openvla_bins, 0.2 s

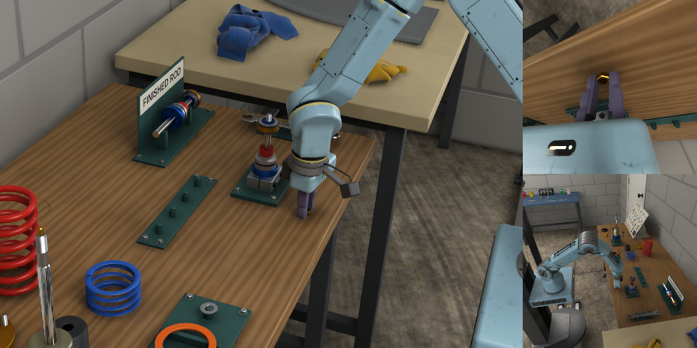R 75 64 1548, -6 85 52, -48 43 -76, 16. Camera 860, 6 -86 -51

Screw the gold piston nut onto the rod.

129 113 120 129 120 123 0
